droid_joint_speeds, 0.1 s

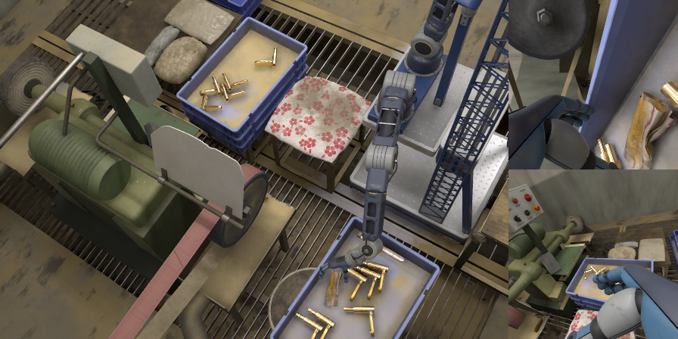R joints -1 -11 -13 123 62 60 -12, 548 -30 1014, -14 88 -45, 96 1 -28, 81, tips 13 -10 103, 18 89 104, 3 90 105, -11 90 102. L joints 105 76 -9 54 -100 -47 20, 74 856 567, -14 57 -81, -96 -26 -2, 81, tips 12 8 104, 18 -85 105, 3 -86 106, -11 -87 103. Torso joints 303. Camera -182 1349 2620, 34 -31 -89, -83 -55 -12

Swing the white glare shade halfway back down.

[0.00, 0.00, 0.00, 0.00, 0.00, 0.00, 0.01, 0.00, 0.000, 0.000, 0.000, 0.000, 0.000, 0.000, 0.000, 0.000, 0.000, 0.000, 0.000, 0.000, -0.05, -0.38, -0.04, 0.16, -0.15, -0.21, 0.63, 0.00, 0.000, 0.000, 0.000, 0.000, 0.000, 0.000, 0.000, 0.000, 0.000, -0.001, -0.011, -0.004, -0.002]
